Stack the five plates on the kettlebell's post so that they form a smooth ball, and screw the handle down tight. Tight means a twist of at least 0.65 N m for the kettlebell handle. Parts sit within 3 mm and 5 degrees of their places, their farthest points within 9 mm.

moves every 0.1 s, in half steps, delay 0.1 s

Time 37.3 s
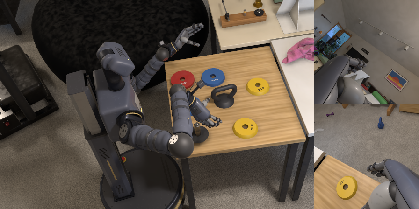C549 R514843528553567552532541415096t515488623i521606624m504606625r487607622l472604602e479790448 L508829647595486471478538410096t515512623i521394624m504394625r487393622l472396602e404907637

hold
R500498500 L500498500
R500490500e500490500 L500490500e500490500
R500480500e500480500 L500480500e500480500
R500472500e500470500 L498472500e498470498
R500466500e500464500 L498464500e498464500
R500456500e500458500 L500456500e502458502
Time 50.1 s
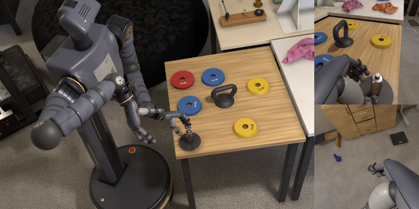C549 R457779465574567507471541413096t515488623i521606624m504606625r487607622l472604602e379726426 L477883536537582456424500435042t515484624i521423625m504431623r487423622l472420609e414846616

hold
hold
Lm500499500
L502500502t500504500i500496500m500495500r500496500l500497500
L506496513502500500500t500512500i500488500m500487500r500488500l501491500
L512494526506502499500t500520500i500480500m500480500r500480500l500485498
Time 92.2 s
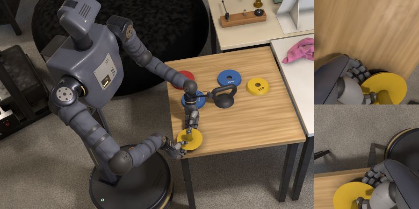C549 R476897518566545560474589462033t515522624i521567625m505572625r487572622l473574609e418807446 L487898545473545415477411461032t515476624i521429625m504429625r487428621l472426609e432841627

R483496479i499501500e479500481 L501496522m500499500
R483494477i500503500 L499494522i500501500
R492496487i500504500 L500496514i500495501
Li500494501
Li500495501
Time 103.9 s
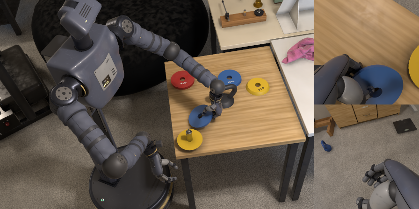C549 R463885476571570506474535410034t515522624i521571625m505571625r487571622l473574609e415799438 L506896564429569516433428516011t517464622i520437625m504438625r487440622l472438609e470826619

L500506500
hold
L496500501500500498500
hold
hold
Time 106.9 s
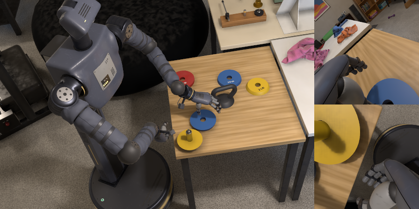C549 R454902554526538589494592462034t515522624i521571625m505571625r487571622l473574609e425812460 L510889564526596496404526512091t515506624i521401625m504400625r488400622l472400605e439833641

R512514504 L497518506
R508508499 L502516500
R502502500
L498500500
hold
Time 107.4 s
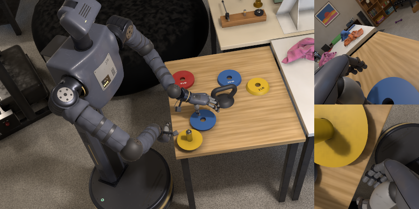C549 R456904555525537589494593463034t515522624i521571625m505571625r487571622l473574609e427812464 L509891565533594497406533510091t515506624i521401625m504400625r488400622l472400605e435834640

hold
hold
L507508497
L513516494498500498500
L520526491
L522532489498500498500
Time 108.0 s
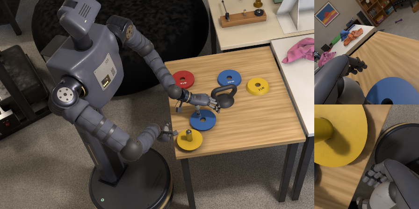C549 R456904555526537589494593463034t515522624i521571625m505571625r487571622l473574609e427812464 L510892565533594496406533510091t515506624i521401625m504400625r488400622l472400605e435835639

L515534492
L503530496
L488518500502504502500
L473508504501508506500
L462502508501512508500e499482530
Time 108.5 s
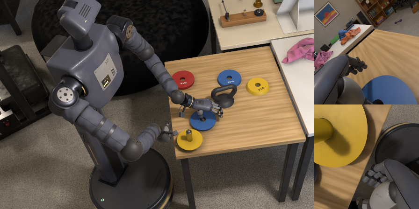C549 R456904555526537589494593463034t515522624i521571625m505571625r487571622l473574609e427812464 L512900563533594496407534511090t515506625i521401625m504400625r488400622l472400605e435837635

L448504508503514509500e496480536
L428506507502516510500t498512497
L412506505502516510500t498517496
L405506499503514509500t498521496
L404506493501510506500t499525495
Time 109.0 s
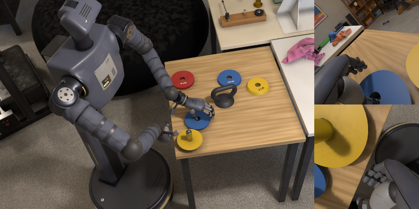C549 R456904555525537589494593463034t515522624i521571625m505571625r487571622l473574609e427812464 L500900564527596493407527523075t515491626i521401625m504400625r488400622l472400605e432833643

L413508488t501527494
L427508489t504527494e467502501
L437506490t506526493
L446506494t508524493
L456504495t508519494
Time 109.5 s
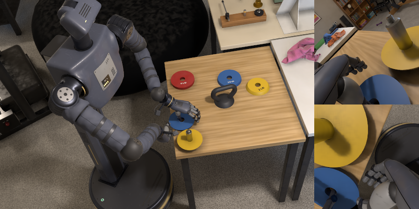C549 R456904555526537589494593463034t515522624i521571625m505571625r487571622l473574609e427812464 L481901562524597493407525528090t510506624i521401625m504400625r488400622l472400605e424832646

L464500496t507514495
L476500498t506510496
Lt507510496
Lt507509496
Lt506507497
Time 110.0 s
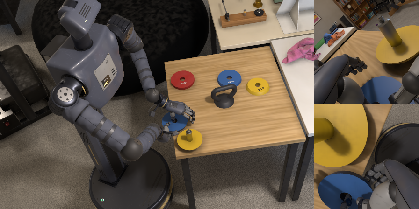C549 R456904555525537589494593463034t515522624i521571625m505571625r487571622l473574609e427812464 L476901562524597493407525528096t514512623i521401625m504400625r488400622l472400605e420833646

Lt505504497
Lt505501498
Lt504499499
hold
Lt498499499
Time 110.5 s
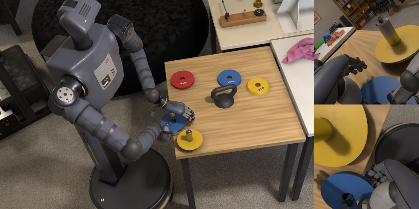C549 R456904555526537589494593463034t515522624i521571625m505571625r487571622l473574609e427812464 L475901562524597493407525528096t519513621i521401625m504400625r488400622l472400605e420833646

R500498502 L492500499t500500499
R497494504 L488500498t494500499
R491490503 L484500500
R484488500 L480500499t501504499
R472490498 L472500498t503505499
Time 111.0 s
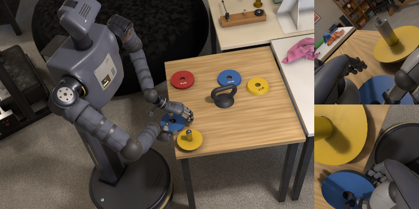C549 R455903555526537589494593463035t515522624i521572625m505571625r487571622l473574609e427812464 L473901562524597493407525527091t514507622i521401625m504400625r488400622l472400605e419833646

R466494499i499498500m499499499 L464500496t500506499
R472496498i499496500m499497499 L466500497
R482496497e487508490 L474498498t503507499
R492498497i500494500m500495499e493504493 L486492500t505508499
Ri500493499e498500498 L494482501t504508498
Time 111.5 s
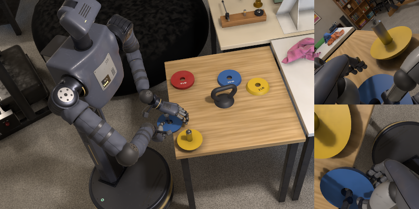C549 R449902555526537589494593463038t515522624i521575626m503574626r487571622l473574609e422815460 L467901561524597493407525527088t513504623i521401625m504400625r488400622l472400605e415833646

Rm501495498 L498470502t504508498
Ri500493498m501494498 L498464502
R500496502 L500476500t501503500
Ri500492499 Lt500496502
Rm500493498 Lt499495503
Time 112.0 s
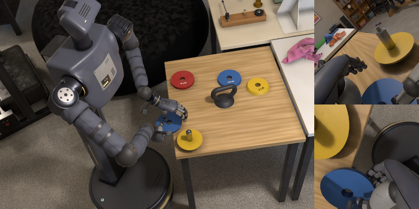C549 R448903554526537589494593463037t515522624i521574626m504573626r487571622l473574609e422815460 L466894561523597493407525527096t517512622i521401625m504400625r488400622l472400605e415831648

Ri500491499
L500498500t498497501
Ri500491498m501493498 Lt499494500i500505500m500504500r500504500l500503502
Ri500491498m501493498 L498498502499494504500t499488500i500513500m500512500r500512500l500510504
Ri500491498 L497498506496484510500t499489500i500513500m500512500e497504495
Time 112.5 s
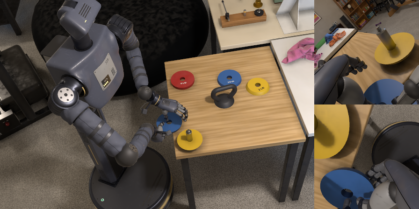C549 R449903555526537589494593463036t515522624i521573626m504573625r487571622l473574609e422815460 L467894561523597493407525527088t516505625i521402625m504401625r488400622l472401605e415831648

Ri500491498m500493498 L494498511491472517500t500489500i500512500m500512500r499512500l500507503
L492496515488460522500t500489500i500512500m500512500r499512500l500511501
Ri500491498 L491496519488452526500t500489500i500512500m500512500r500512500l500514501
L491494521486448528500t500490500i500511500m500512500r500512500
L492496523486448528500t500490500i500505500m500505500r500505500l500503499e471510477
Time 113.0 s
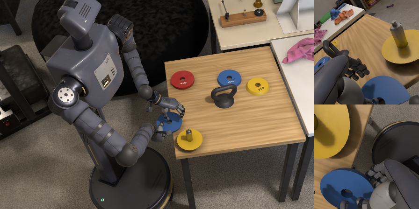C549 R449902555526537589494593463034t515522624i521571625m504571625r487571622l473574609e422815460 L465894564509599489400509497051t515488625i521423625m504420625r487420622l472419610e410833645

L494496525487448528500t500498500i500503500m500505500r500505500l500503500e477510478
L496496526487448530500t500497500l500503500
Rm500495499 L496496528485448530500i500502500m500501500
L496498528486448528500t501489498i500506499m500503499
L495500530486448528500t500497500i500501500m500501500
